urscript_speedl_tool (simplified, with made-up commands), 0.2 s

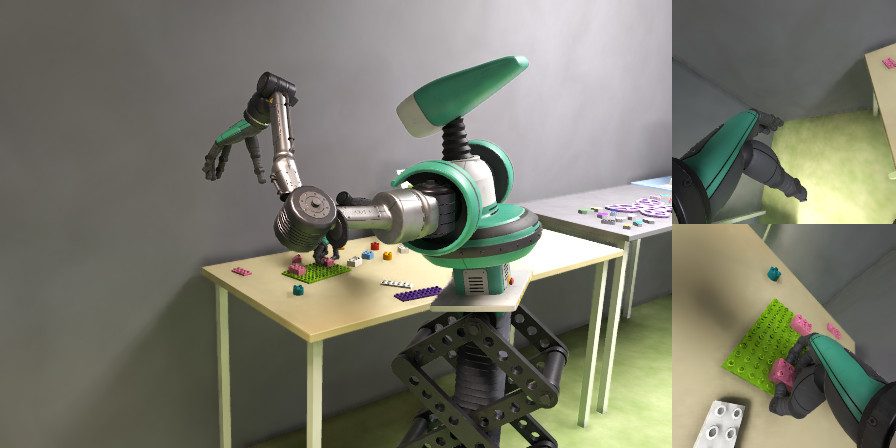R -20 671 2088, -2 100 0, -70 -1 -72, 20, tips 17 23 105, 17 70 107, 6 45 63, -10 43 56, -22 42 51. L -212 264 1448, 0 100 0, 91 0 -40, 96, tips 15 12 123, 21 -106 124, 4 -106 125, -13 -107 122, -28 -104 102. Base. Camera 1428, 0 25 97, 100 -2 0

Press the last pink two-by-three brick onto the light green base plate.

right: speedl(in_tool([0.007, -0.020, -0.102, 0.01, 0.00, 0.15]), a=5)
right: rq_move(171)
right: set_thumb([-0.006, -0.042, 0.030])
right: set_index([-0.006, 0.049, 0.021])
right: set_middle([0.000, -0.008, 0.028])
right: set_ring([0.001, -0.006, 0.022])
right: set_little([0.000, -0.008, 0.012])
left: speedl(in_tool([0.000, 0.000, 0.000, 0.00, 0.00, 0.00]), a=5)
left: rq_move(0)
left: set_thumb([0.000, 0.000, 0.000])
left: set_index([0.000, 0.000, 0.000])
left: set_middle([0.000, 0.000, 0.000])
left: set_ring([0.000, 0.000, 0.000])
left: set_little([0.000, 0.000, 0.000])
set_base([0.000, 0.000, 0.00])
